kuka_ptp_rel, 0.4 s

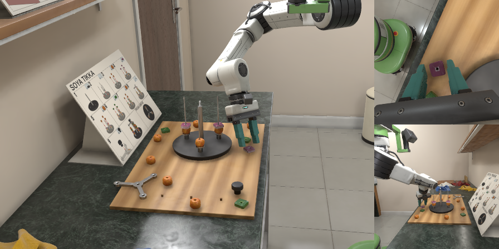R joints 59 81 -122 122 -94 57 -63, 571 81 864, -22 33 -92, 83 56 0, 39. Torso joints 457. Base. Camera 475 1347 1494, 20 -89 -41, -98 -20 -6

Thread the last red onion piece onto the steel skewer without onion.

PTP_REL {A1 -0.10, A2 -0.93, A3 -1.20, A4 -1.16, A5 -0.91, A6 -0.70, A7 -0.63}
GRIP(39.4)
